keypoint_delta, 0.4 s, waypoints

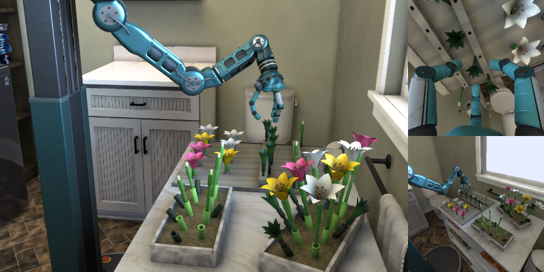R 223 420 1473, 0 100 -2, -45 2 89, 56, tips 0 -36 152, 31 18 152, -31 18 153. Base. Camera 585, 0 32 95, 100 0 0

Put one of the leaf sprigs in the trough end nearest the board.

R517514515502501499497498507t500500500i500500500m500501500
